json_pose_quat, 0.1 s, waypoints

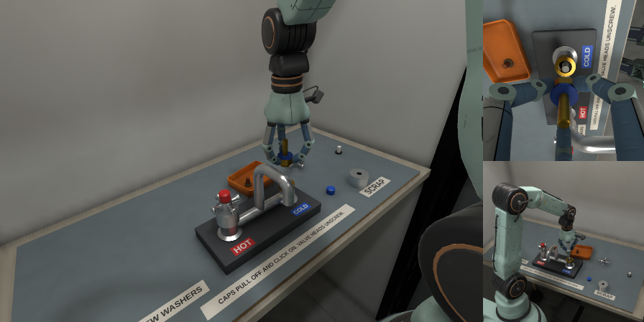R 356 -96 167, 0 0 -100, -85 53 0, 27, tips 0 -20 145, 19 10 145, -19 12 145. Base. Camera -1 254 456, 72 -47 -51, -58 -81 -8
{"arm": {"position": [0.356, -0.096, 0.167], "rotation": [0.002, -0.487, 0.873, 0.001], "gripper": 0.027, "thumb": [0.000, -0.020, 0.145], "index": [0.019, 0.010, 0.145], "middle": [-0.019, 0.012, 0.145]}, "base": [0.000, 0.000, 0.000]}

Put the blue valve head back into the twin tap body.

{"arm": {"position": [0.354, -0.099, 0.133], "rotation": [0.001, -0.486, 0.874, -0.001], "gripper": 0.012, "thumb": [0.000, 0.007, 0.128], "index": [-0.017, -0.008, 0.118], "middle": [0.016, -0.009, 0.117]}}
